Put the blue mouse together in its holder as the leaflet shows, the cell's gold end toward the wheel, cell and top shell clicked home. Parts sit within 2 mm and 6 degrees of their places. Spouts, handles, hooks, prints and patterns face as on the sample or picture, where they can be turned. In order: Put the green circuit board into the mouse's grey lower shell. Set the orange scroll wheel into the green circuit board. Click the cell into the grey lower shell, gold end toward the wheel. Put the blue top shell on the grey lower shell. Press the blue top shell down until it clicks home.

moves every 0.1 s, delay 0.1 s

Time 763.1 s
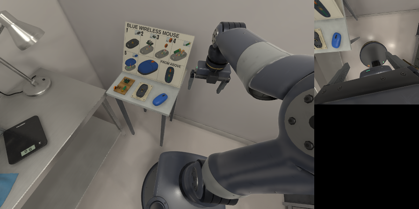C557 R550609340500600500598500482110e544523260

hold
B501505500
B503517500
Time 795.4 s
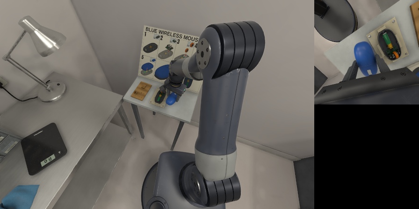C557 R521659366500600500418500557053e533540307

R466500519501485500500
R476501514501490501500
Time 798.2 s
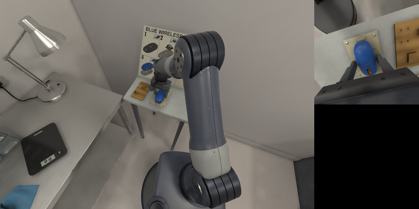C557 R506664375500600500407500537063e525548315

R502482504
R502488501
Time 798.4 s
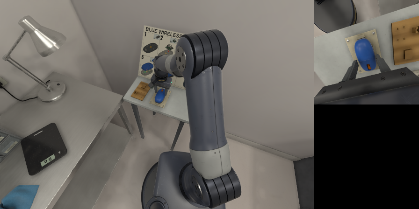C557 R506660376500600500407500537045e525547314

R501496499
hold
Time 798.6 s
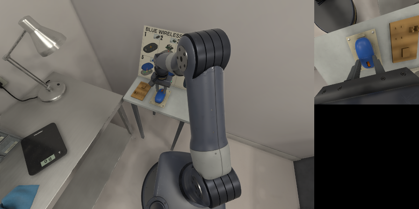C557 R506659376500600500407500537027e526547314

R500499500501500500473
hold
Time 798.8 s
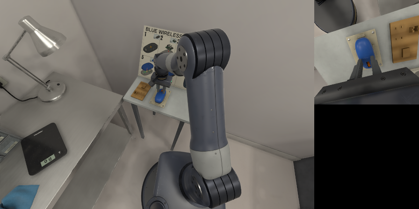C557 R506660376500600500407500537021e526547314

R501499499
hold
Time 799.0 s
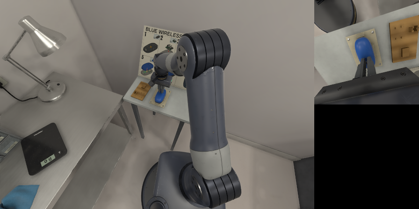C557 R506659377500600500407500537003e526547314

hold
R501500499
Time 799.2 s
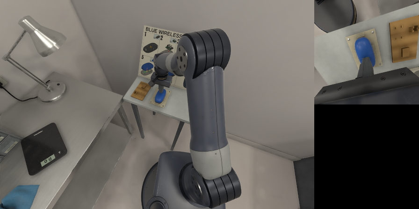C557 R506659377500600500407500537000e526547314

R501502499
R501505499
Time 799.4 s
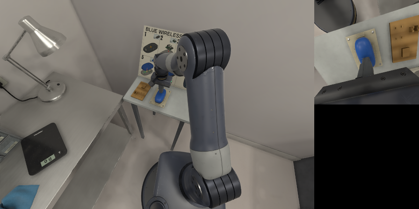C557 R506660377500600500407500537000e526547314

R501508499
R500510499
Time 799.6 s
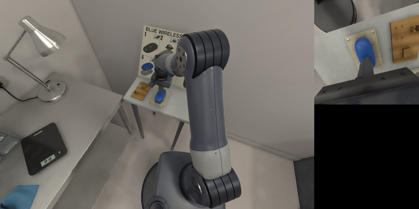C557 R506661377500600500407500537000e525547314

R500514499
R501518499
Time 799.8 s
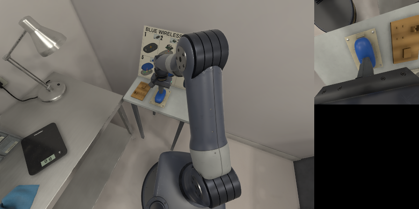C557 R506662377500600501407500537000e525548315

R501521499
R501523498
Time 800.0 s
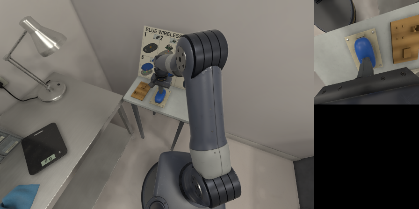C557 R506662378500600501407499537000e525548316

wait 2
R501521498
R501516498
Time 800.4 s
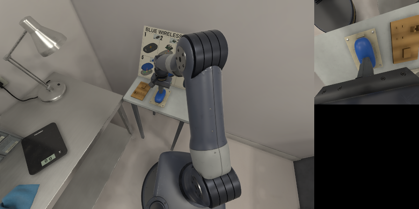C557 R506662378499600501407499537000e525548316

R501505498
R501492498500500499540
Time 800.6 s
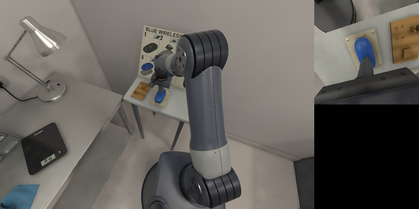C557 R506661377500600500407499537000e525548316

R501479499500500500540
R501470499500500500540
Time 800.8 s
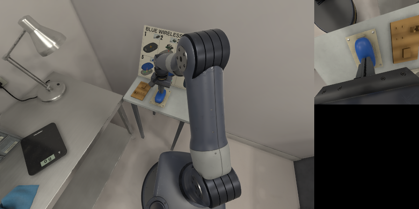C557 R506657376500600500407500537012e526546313

R501477499500500500532
R500487499
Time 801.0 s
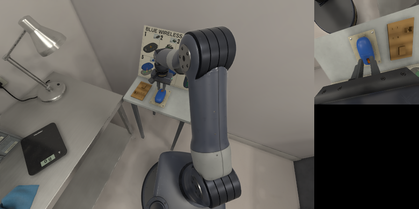C557 R506652376500600500407500537030e527544311

hold
hold
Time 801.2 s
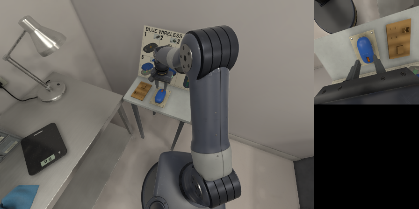C557 R506651376500600500407500537043e527544310

hold
hold
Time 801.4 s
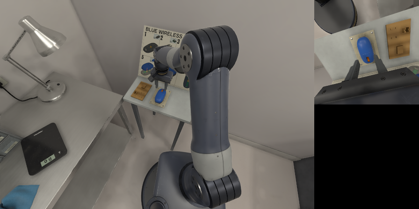C557 R506651376500600500407500537044e527543310

hold
hold
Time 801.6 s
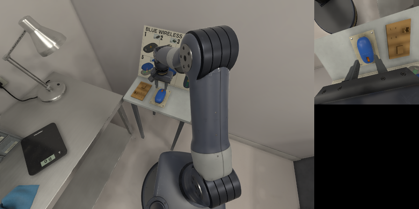C557 R506651376500600500407500537044e527543310

hold
hold
